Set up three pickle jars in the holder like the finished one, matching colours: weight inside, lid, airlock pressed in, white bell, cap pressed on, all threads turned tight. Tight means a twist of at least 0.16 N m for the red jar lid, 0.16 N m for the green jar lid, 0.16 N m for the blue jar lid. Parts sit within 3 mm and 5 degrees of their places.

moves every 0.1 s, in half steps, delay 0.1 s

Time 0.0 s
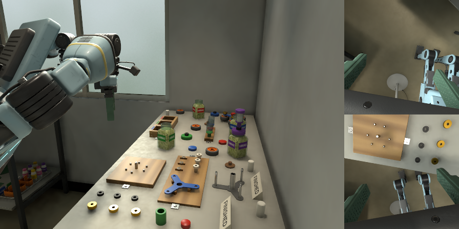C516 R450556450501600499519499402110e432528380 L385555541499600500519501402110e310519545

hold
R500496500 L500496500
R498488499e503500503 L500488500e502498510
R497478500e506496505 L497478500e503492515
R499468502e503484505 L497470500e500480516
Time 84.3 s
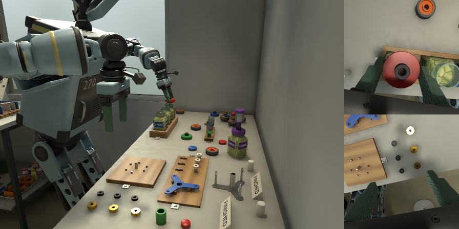C516 R461557423500600500476500403080e389511395 L498585616532594489468500405056e435510681

L495504502
L492506503
L492506503
L495508502
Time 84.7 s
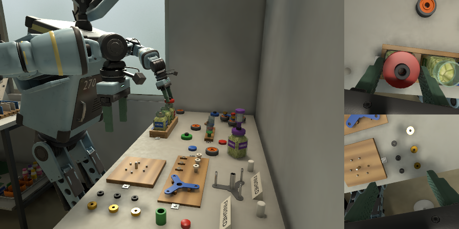C516 R461557423500600500476500403080e389511395 L497586617532594489468500405056e435509681

L497510501
L498510499
L500510500
L500510500
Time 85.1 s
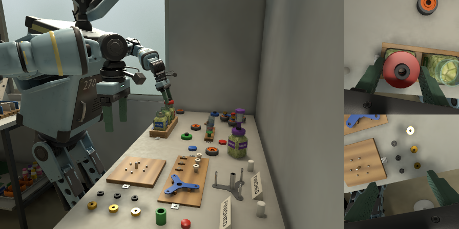C516 R461557423500600500476500403080e389511395 L496588617532594489468500405056e435509681

L500510500
L500510500
L500510500
L500500500
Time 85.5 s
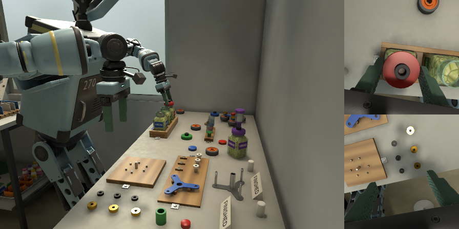C516 R461556423500600500476500403080e389511395 L496590617532594489468499405056e435510681

hold
hold
hold
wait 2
L500500500500500500512
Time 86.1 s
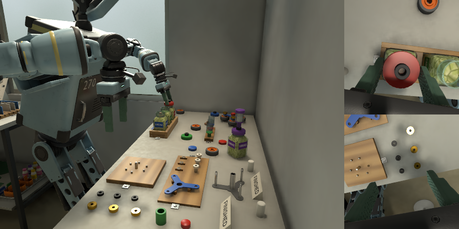C516 R461557423500600500476500403080e389511395 L496590617532594489468500405056e435510681

hold
L502500501501502498500
hold
L499500502502496501500
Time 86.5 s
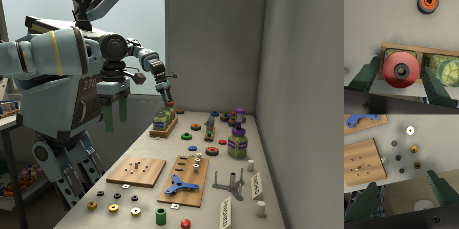C516 R461556423500600500476500403080e389511395 L496590617533594489467500406068e435510681

L499500502502478505500
L501500503501458507500
L500502504501436512500
L500502504500422513500
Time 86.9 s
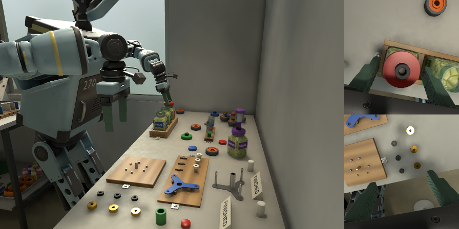C516 R461556423500600500476500403080e389511395 L496590617530595497489500401068e439516680

L498502504497414514500
L496502503495410515500
L496502500492408516500
L496502498491408513500
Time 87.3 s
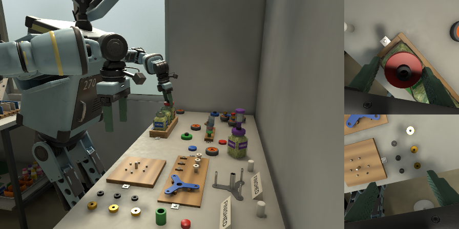C516 R461557423500600500476500403080e389511395 L496590618516598510552500415068e446528677

L498502499490410511500
L499500497487410509500
L498500495486416506500
L500500496487424504500
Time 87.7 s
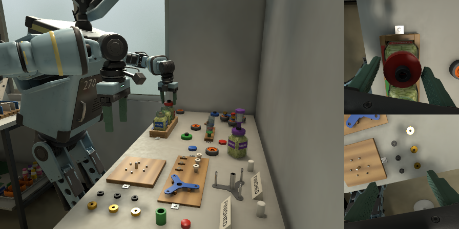C516 R461557423500600500476500403080e389511395 L496590618502600507594500466068e448531675

L501502498490440502500
L501500498493458501500
L501500498496478500500
hold
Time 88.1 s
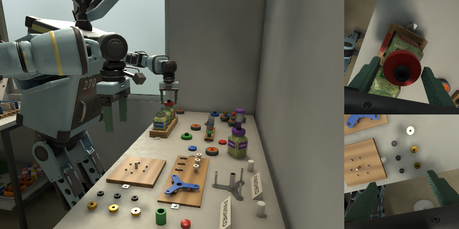C516 R461556423500600500476500403080e389511395 L496591617499600500600501506068e447530676

hold
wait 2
L497500501
hold
hold
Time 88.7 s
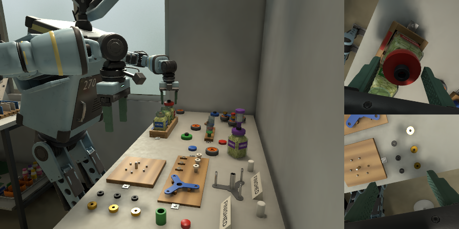C516 R461557423500600500476500403080e389511395 L495591617499600500600501507068e447529676

hold
hold
L502500501500500500483
hold
hold
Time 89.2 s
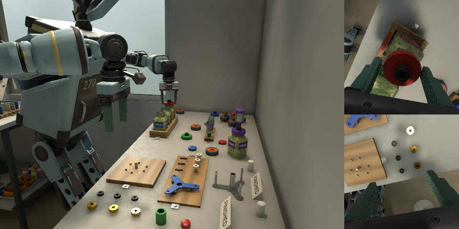C516 R461557423500600500476500403080e389511395 L496591617499600500600501507057e447529676

hold
L500500500500502500500
L500502500500516500494
L500502500500534500500
L500502500500554500500
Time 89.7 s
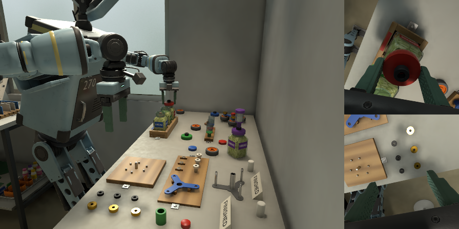C516 R461556423500600500476500403080e389511395 L496591617499600500600501502057e447529676

L500502500500572500500
L500502500500590500500
L500502500500602500500
L500502500500606500500
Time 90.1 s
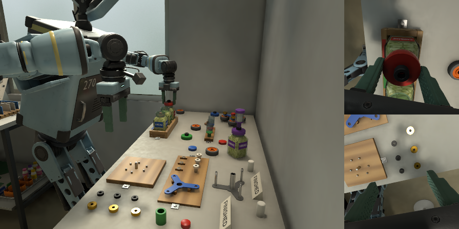C516 R461557423500600500476500403080e389511395 L496591617500600501583501444057e447529676

L500502500500608500500
L500502500500608500500e502490501
L500502500500608500500
L500502500500606500500
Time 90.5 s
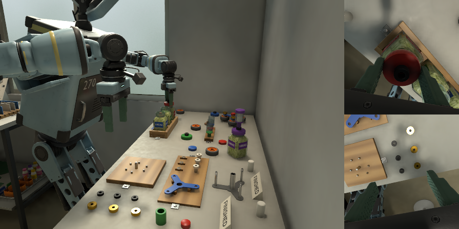C516 R461557423500600500476500403080e389511395 L496591617500600501516501401057e447528676

L500502500500608500500
L500502500500608500500
L500502500498608499500
L500502500498608499500
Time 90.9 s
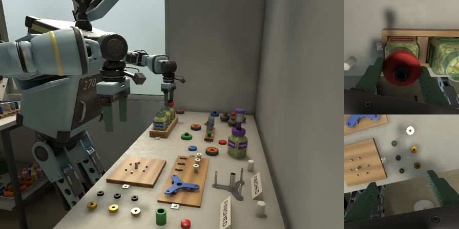C516 R461557423500600500476500403080e389511395 L496591617500600501448501415057e447528676

L500502500500608500500
L500502500500608500500
L500502500500606500500
L500502500500608500500
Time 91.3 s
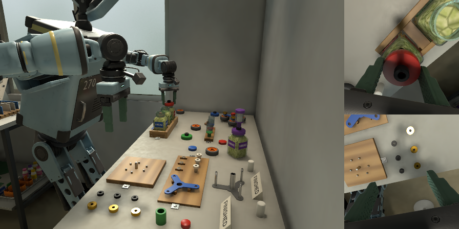C516 R461557423500600500476500403080e389511395 L496591617500600500401500489057e447528676

L500502500500608500500
L500502500500608500500
L500502500500608500500
L500502500498608499500
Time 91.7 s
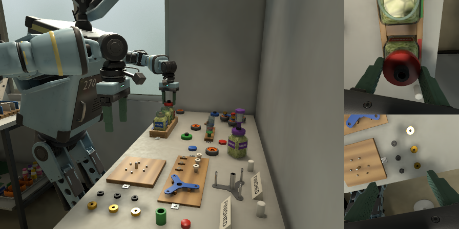C516 R461557423500600500476500403080e389511395 L496591617500600500424500565057e447528676

L500502500498608499500
L501502498500608500500
L501502498501608498500
L500502500498608499500
